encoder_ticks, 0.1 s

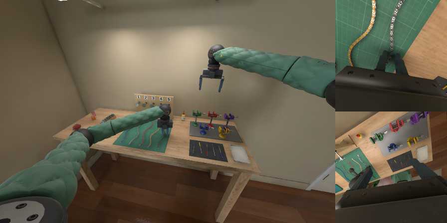R joints 106 13 -91 67 -77 98 -125, 914 61 362, 0 0 -100, 0 -100 0, 110. L joints 56 51 -58 104 70 -99 67, 769 319 16, 0 0 -100, 37 -93 0, 23. Torso joints 605. Camera 149 39 591, 81 34 -49, 38 -92 0
3250,2192,1015,2806,1168,3164,624,110,2688,2628,1388,3227,2847,926,2812,23,605

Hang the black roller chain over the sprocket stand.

3250,2191,1015,2806,1168,3164,624,110,2689,2628,1388,3227,2847,926,2812,0,605
